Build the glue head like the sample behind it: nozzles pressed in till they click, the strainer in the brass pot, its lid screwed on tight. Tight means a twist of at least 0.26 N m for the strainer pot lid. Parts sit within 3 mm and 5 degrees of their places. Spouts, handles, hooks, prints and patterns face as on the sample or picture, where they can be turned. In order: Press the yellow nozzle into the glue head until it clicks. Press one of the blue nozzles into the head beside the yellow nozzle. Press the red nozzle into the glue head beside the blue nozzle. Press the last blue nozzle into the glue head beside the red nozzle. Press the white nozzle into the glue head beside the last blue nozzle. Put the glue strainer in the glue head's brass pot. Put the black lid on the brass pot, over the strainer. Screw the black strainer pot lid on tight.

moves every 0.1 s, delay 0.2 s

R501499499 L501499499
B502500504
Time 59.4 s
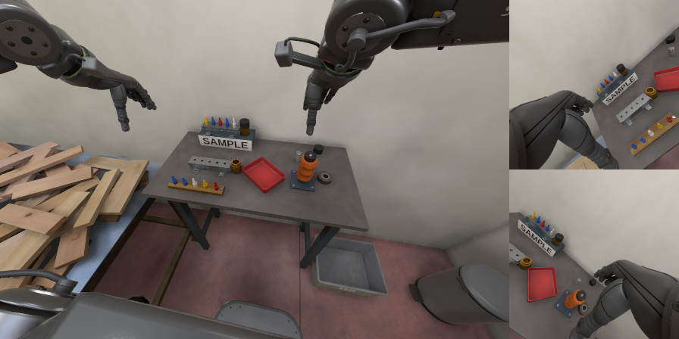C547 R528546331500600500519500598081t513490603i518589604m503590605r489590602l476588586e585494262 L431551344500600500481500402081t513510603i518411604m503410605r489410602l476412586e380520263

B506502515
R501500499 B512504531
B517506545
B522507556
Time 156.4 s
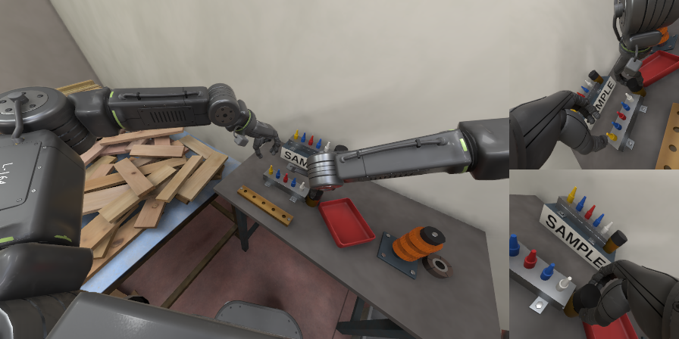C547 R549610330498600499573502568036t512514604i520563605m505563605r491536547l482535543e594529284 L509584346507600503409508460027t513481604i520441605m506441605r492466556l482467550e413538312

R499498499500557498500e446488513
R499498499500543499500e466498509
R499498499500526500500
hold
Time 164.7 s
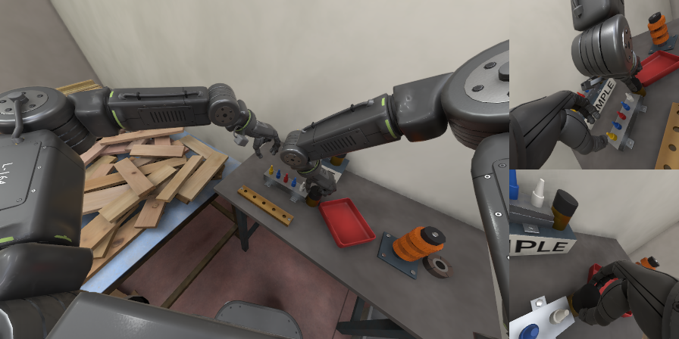C547 R549610330500600500599500487038t512513605i520564605m506564606r491536547l481535543e567519292 L509584346507600503409508460027t513481604i520441605m506441605r492466556l482467550e414538312

R500491499500465500500t500498500i500502500m500502500
R500494499500450500500t500495500i500505500m500505499r500500501l500500501
R500498498500439500500t500497500i500504500m500504499r500500503l500498502e532490484
R500500498500435500500r500499503l501498505e543497482
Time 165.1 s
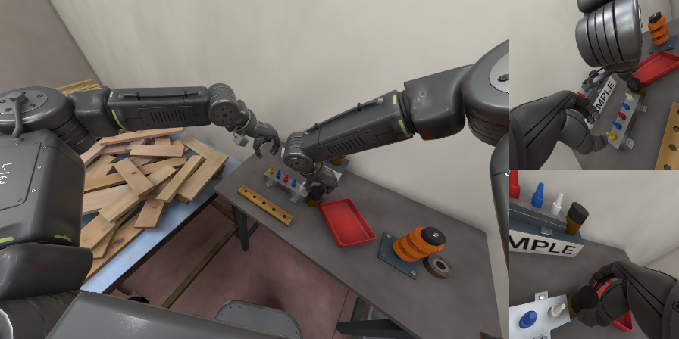C548 R549608330500600500599500513043t512511605i520566606m506567606r491536547l481535543e569516290 L509584346507600503409508460027t513481604i520441605m506441605r492466556l482467550e414538311

R500500498500434501500r500498505l501499503e562513479
R499500498500434501500t501500500r500499504e577531473
R500499498500434501500m500499500r500500503l500500501e584547466
R501499498501434500500r500500502l500500501e579555460
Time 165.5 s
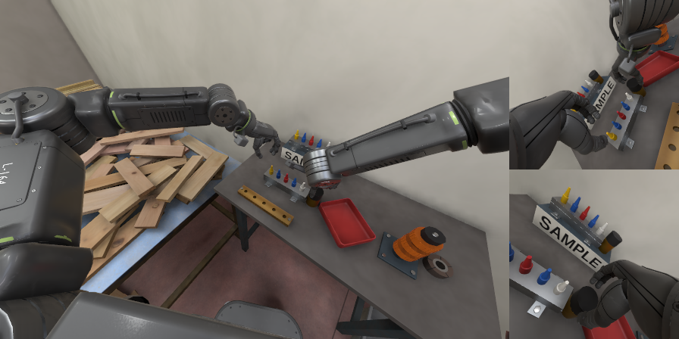C547 R549608330500600499564501577049t512509605i520570605m506570605r491534552l482534547e581514284 L509585346508600503409508460027t513481604i520441605m506441605r492466556l482467550e414538312

R502499499501434500500r500500502l500500501e568555457
R503499499501435500500l500500501e548541462
R503499500501439501500l500500501e530525471
R502499500501443502500
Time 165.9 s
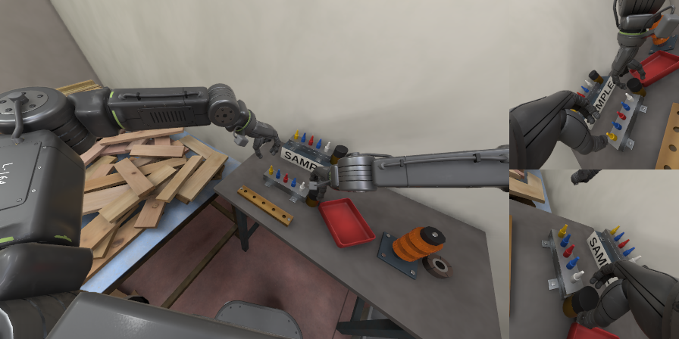C547 R548608330501600498493502600048t513509605i520570605m506569605r491534554l482534548e606530272 L509585346507600503409508460027t513481604i520441605m506441605r492466556l482467550e413538312

R500499501501446502500
R500498502502448502500l501500501
R500498502501449502500r500499501
R500498501501444502500e496530514
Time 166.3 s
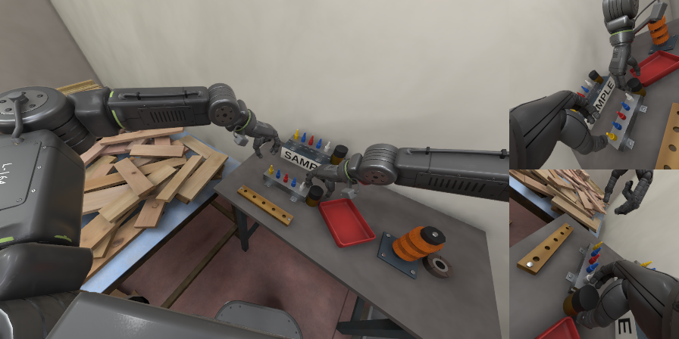C547 R549608329502600498432502574048t513509605i520570605m506569605r491534555l481534549e614535265 L509584346507600503409508460027t513481604i520441605m506441605r492466556l482467550e413538312

R499499500500439502500l500499501
R498498499500434502500
R497499499500435502500e472519535
R498503499500446502500
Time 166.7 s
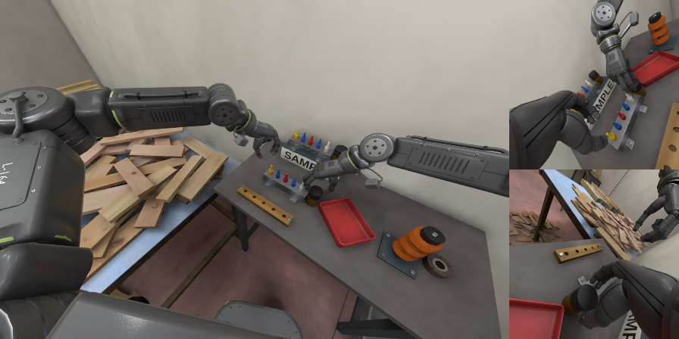C547 R550608330502600499402502518048t513509605i520570605m506569605r491533556l482533550e613544268 L509584346507600503409508460027t513481604i520441605m506441605r492466556l482467550e413538312

R498507499500461501500
R499507498500478501500
hold
hold
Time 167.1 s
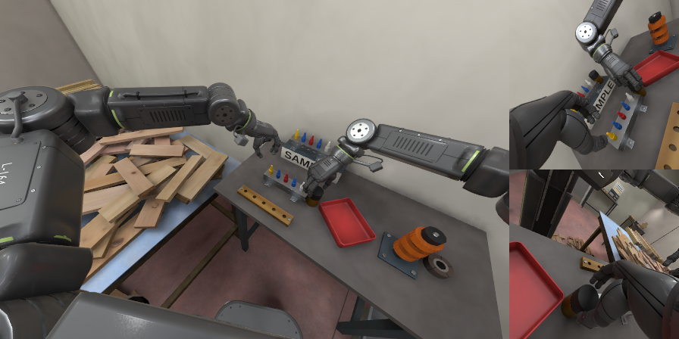C548 R549609330500600500408500461048t513509605i520570605m506569605r491533556l482533550e605549278 L509584346507600503409508460027t513481604i520441605m506441605r492466556l482467550e414538311

R500500499500499499500
hold
hold
hold
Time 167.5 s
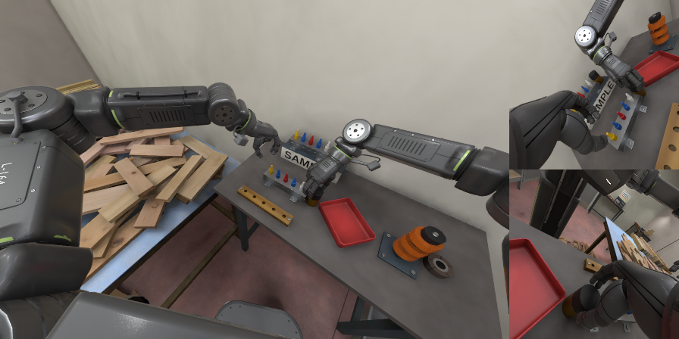C547 R549610330500600500410499456048t513509605i520570605m506569605r491533556l482533550e604550280 L509584346507600503409508460027t513481604i520441605m506441605r492466556l482467550e413538312

Rt500504500i500495500m500495500
hold
Rt500504500i500495500m500495500
Rt500504500i500495500m500495500
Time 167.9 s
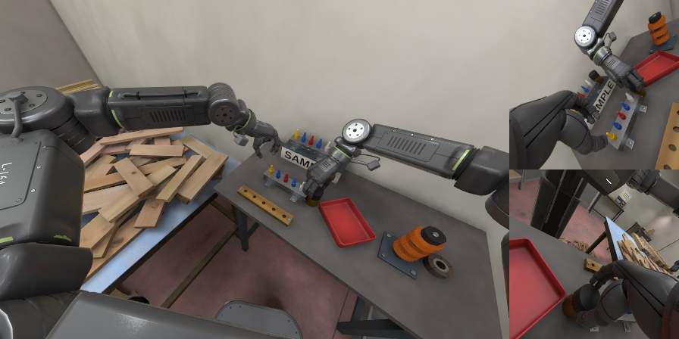C548 R549610330500600499410500456044t513510605i520568606m506567605r491533556l482533550e603550280 L509584346507600503409508460027t513481604i520441605m506441605r492466556l482467550e413538311

Rt500499500i500494500m500495500
Rt500500499i500499500m500499500
Rt500508499i499497499m500497499r500500499l501500499
Rt501516498i499495499m500495498r500500497l501500498
Rt501520496i499491498m499492497
Rl501500498
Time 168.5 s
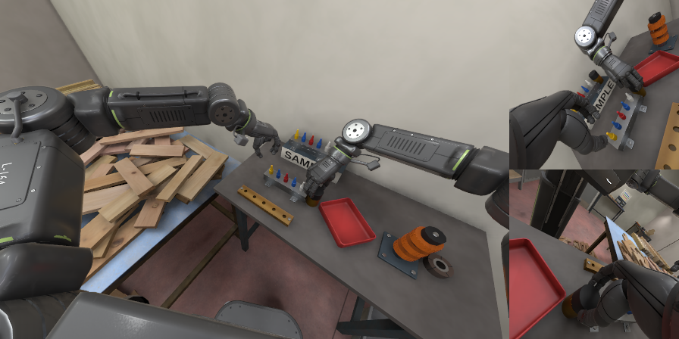C548 R549610330500600499410500456038t513512604i520563605m506563605r491533556l482533550e603550280 L509584346507600503409508460027t513481604i520441605m506441605r492466556l482467550e414538311

R500499499501504500500t501519496i499489498m500490497r500500497l501500498
R500499499501511500500
R500499499500526500500l500500498
R500499499500543500500t503518496r500500498l500500498e523492475
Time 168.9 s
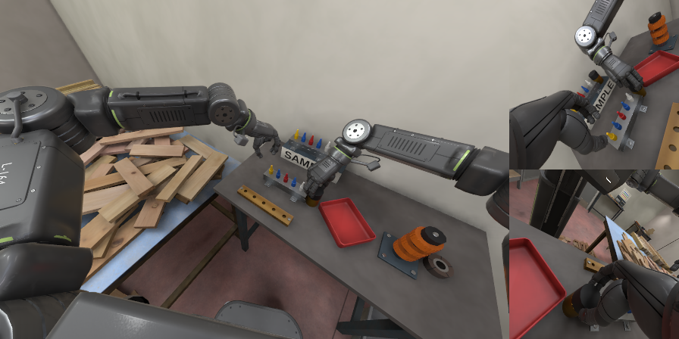C548 R549610330500600500409500458036t512514604i520563605m505563605r492533552l483533547e604550280 L509584346507600503409508460027t513481604i520441605m506441605r492466556l482467550e413538311

R500499499500557500500
R500499499501564500500i498490498r500500498l500500498e524476468
R500499498501563501500
R500499498501558501500
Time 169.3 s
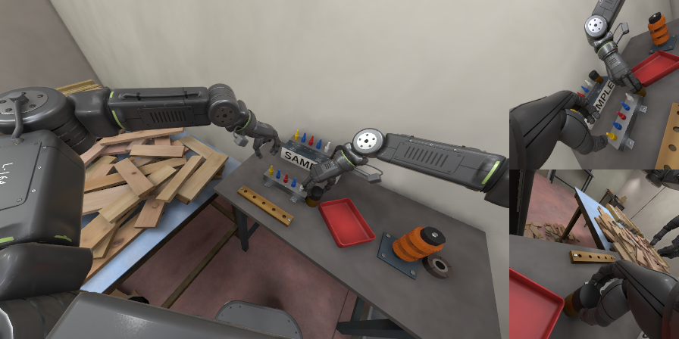C547 R549611330502600500400502506036t512514604i521563605m506563605r492533550l482533545e610549273 L509585346507600503409508460027t513481604i520441605m506441605r492466556l482467550e413538312

R500500498501552502500e500468491
R499500497500550502500r500501499l500501499e502488494
R499500497500550501500e504512497
R499499498501554501500
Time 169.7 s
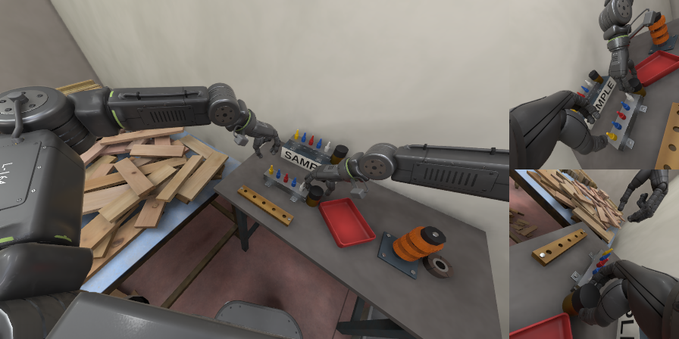C547 R550611330501600500425501566036t513514604i520563605m506563605r492533549l482533544e614538266 L509584346507600503409508460027t513481604i520441605m506441605r492466556l482467550e414538312

R500499499502560500500
R500499499502564500500t505517497m499489497r500501499l500501500e483512525
R499499499501567500500e472499536
R499499499501568500500e456480545
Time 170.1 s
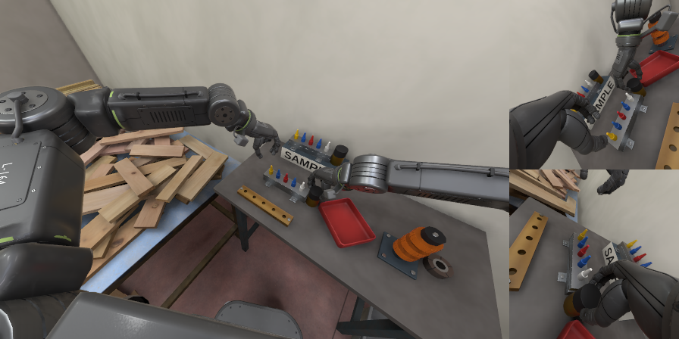C548 R549611330500600498478502598036t511515604i520563605m506564605r492534548l482534543e614542266 L509584346507600503409508460027t513481604i520441605m506441605r492466556l482467550e413538311

R498499499501568499500e442464548
R499499499501564498500e435455543
R500499499501551497500r499501499e440460532
R500498499500538497500e452470521
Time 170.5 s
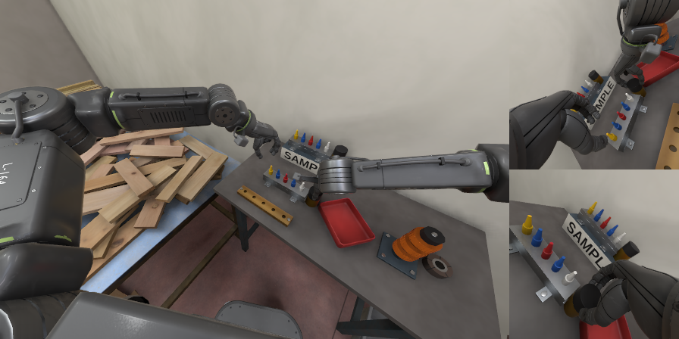C548 R549611330498600499552502585036t512514604i520563605m505563605r492535547l482535543e603538278 L509585346507600503409508460027t513481604i520441605m506441605r492466556l482467550e413538312

R500498499500530498500e463479514
R500498498499527499500e468484511
R500499498499526500500t508518497r500501500e470486509
R500499498500525500500e472489508
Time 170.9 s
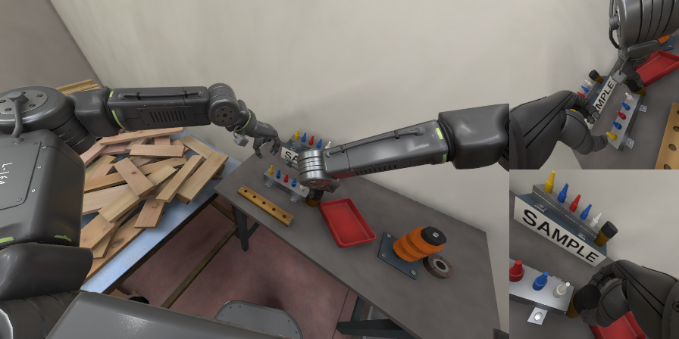C548 R549611330500600501584500554036t509514604i520562605m505563605r491535547l482535543e587526287 L509584346507600503409508460027t513481604i520441605m506441605r492466556l482467550e414538311

R500499498500525500500e474492507
R500499498500522499500t510518496m499488497e478495506
R499499498499516499500
Rt512519496
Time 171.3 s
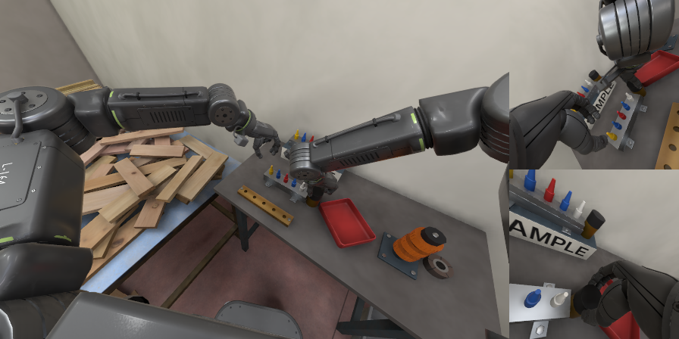C548 R549611330499600501596500529035t508515604i521562605m506564605r491536547l482535543e578522289 L509584346507600503409508460027t513481604i520441605m506441605r492466556l482467550e414538311

R500498496
hold
hold
R500499497500503501500
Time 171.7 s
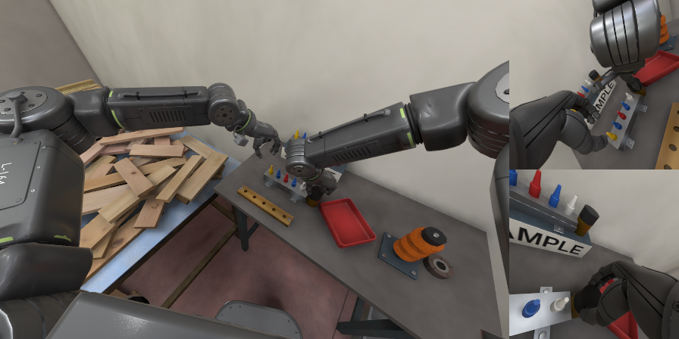C548 R549611330500600500598499520035t511515604i521561605m506564605r491536547l482535543e574521290 L509584346507600503409508460027t513481604i520441605m506441605r492466556l482467550e413537311

R500499497500505501500t509526493i497487497m499484495e495500502
R500499497500511500500t510529491i497485496m499482494e490498503
R500498497499516500500e485497504
R500498497499521500500t511529491e483498504
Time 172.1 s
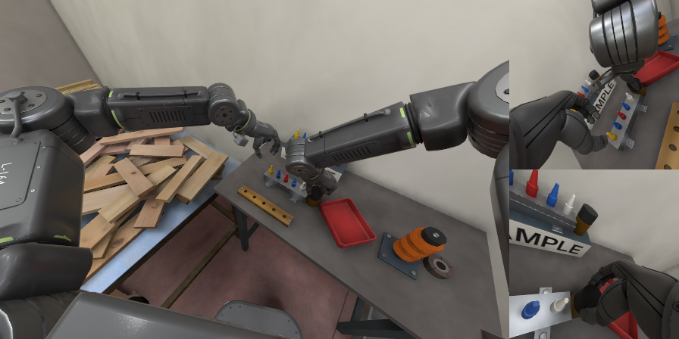C548 R549611330500600501599500517035t511515604i521561605m506564605r491536547l482535543e574521290 L509584346507600503409508460027t513481604i520441605m506441605r492466556l482467550e413538311

R499498496499521500500e484499504
R499498496500516500500t515530490e488500503
R499498495500510500500t517530490m497480493
hold
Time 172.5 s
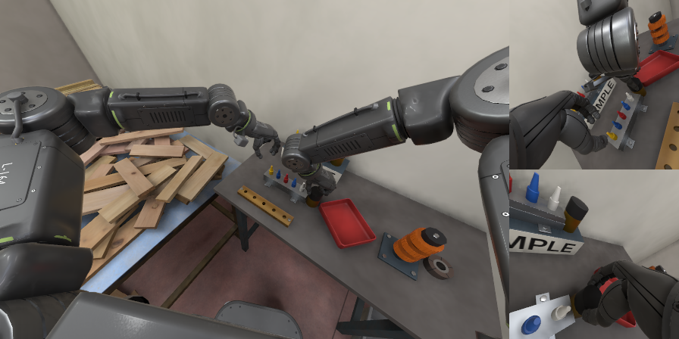C548 R549611330500600500600500498034t507515604i522560605m507565605r491536547l482535543e569520291 L509585346507600503409508460027t513481604i520441605m506441605r492466556l482467550e413538311

Rt519530490
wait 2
R500499496t511515497i497492498m499490497
R500500496t499500500i499500500m500499500
Rt500499500i500501500m500501500e497501501
R500499496t501498500i499502500m500501500e494498500
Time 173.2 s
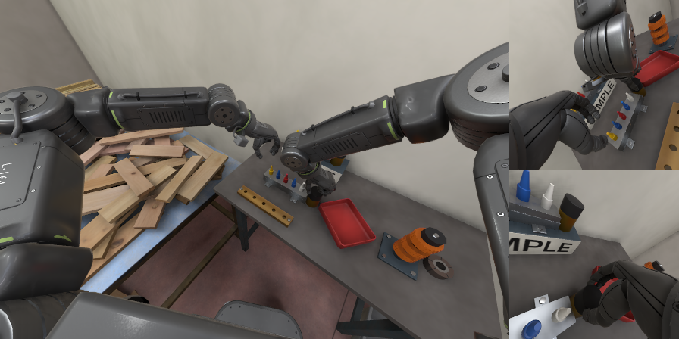C548 R549611330500600501600500493034t507516604i523560605m506564606r491536547l482535543e567519291 L509585346507600503409508460027t513481604i520441605m506441605r492466556l482467550e413538311

R500493496t501498500i499502500m500502500e491492498
R500485498t501498500i499501500m500503500e494488495
R500474499t503493500i499507500m500507500r500498502l500500501e499483491
R501465497499499500500t504494501i498507500m500505500r500498503l501498503e503479487
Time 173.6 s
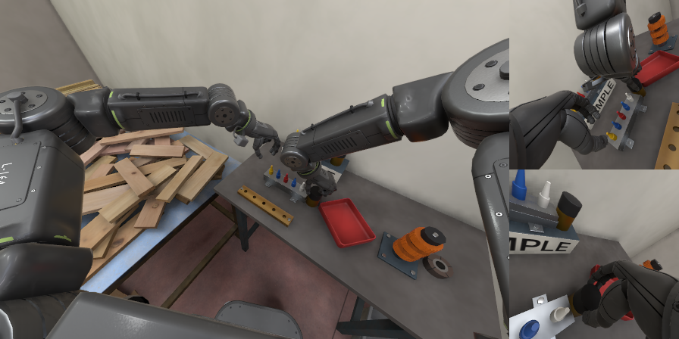C548 R549611330500600500600500492039t506513604i523564605m506566606r491536547l482535543e566518291 L509584346507600503409508460027t513481604i520441605m506441605r492466556l482467550e413538311

R506460490500496500500t504496501i498505500m500501500r500498506l501498505e507470480
R511459481500491500500t503500500l500499502e507461471
R517465470500486500500t502501500l500500501e514460465
R521473462500482500500r500500502l500500501e522465461
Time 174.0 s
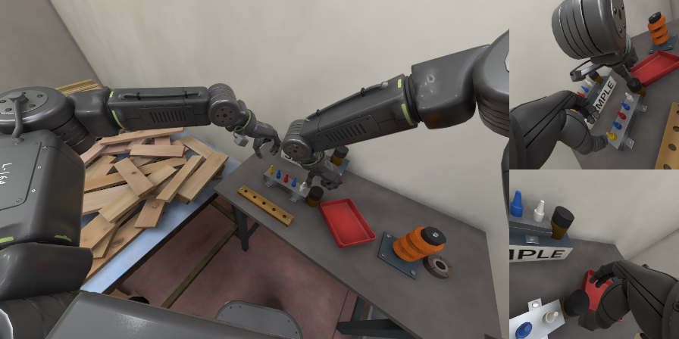C548 R550601329500600500600500493052t510507605i521571605m506572606r491534550l482533546e567511287 L509585346507600503409508460027t513481604i520441605m506441605r492466556l482467550e414538311

R524479457499480500500t501500500r500500502e530471460
R525483455499479500500e534476458
R525485456499479500500l501500501e535481456
R523486459499480500500r500500501l501500501
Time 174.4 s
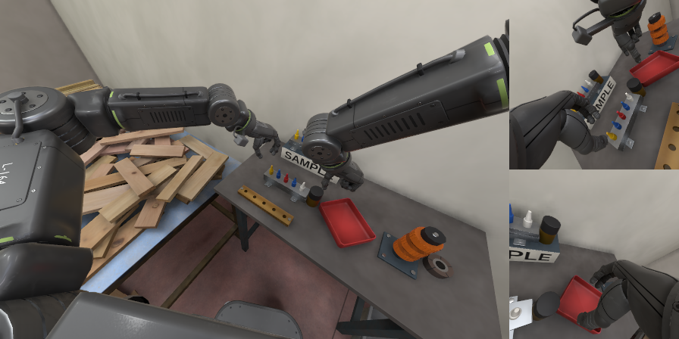C547 R556590318500600501599500511050t512508605i520571605m506570606r491534554l482533548e573498274 L509584346507600503409508460027t513481604i520441605m506441605r492466556l482467550e414538312

R518489467499484500500l500500501
R512492476500489500500l500500501e527499475
R507495486500494499500l500500501e518503487
R503498493e510503495
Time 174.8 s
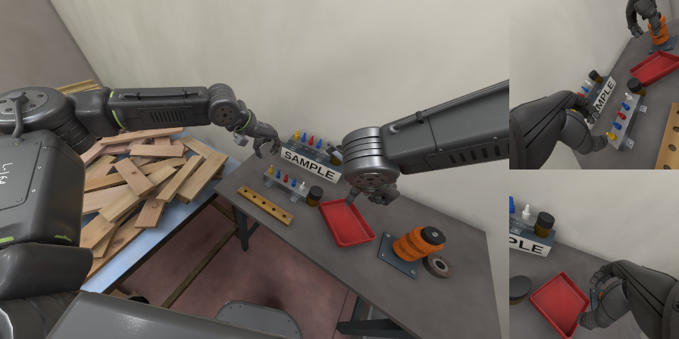C547 R563586305500600500594500534050t512508605i520571605m506570606r491534555l482533549e584492260 L509584346507600503409508460027t513481604i520441605m506441605r492466556l482467550e414538312

Re503502500
hold
R500499499500500500500
hold
